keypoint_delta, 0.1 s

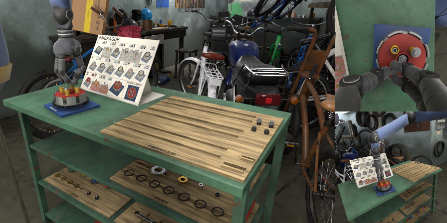R -406 291 1087, 0 100 1, -70 0 -71, 0, tips 0 -12 176, 15 7 177, -15 11 177. Base. Camera 403, 0 37 93, 100 0 0

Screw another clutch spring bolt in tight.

R500503498505500492495500507t500507497i500497499m500496499 B500500500
